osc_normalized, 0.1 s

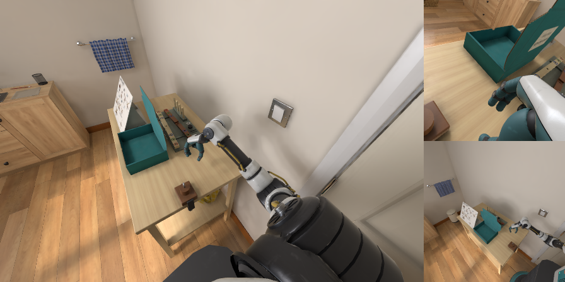R 488 -309 158, -7 22 -97, 95 32 0, 43, tips 15 19 124, 24 77 125, 6 77 125, -10 40 66, -21 39 59. Base. Head -40 42. Camera 61 -59 706, 56 -47 -68, -64 -77 1

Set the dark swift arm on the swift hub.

[0.071, -0.088, 0.071, -0.063, -0.029, 0.074, 0.11, 0.000, -0.054, 0.006, 0.006, 0.026, 0.006, 0.000, 0.020, 0.013, -0.001, 0.000, 0.011, -0.001, 0.002, 0.011, 0.000, 0.000, 0.000, 0.000, 0.000]
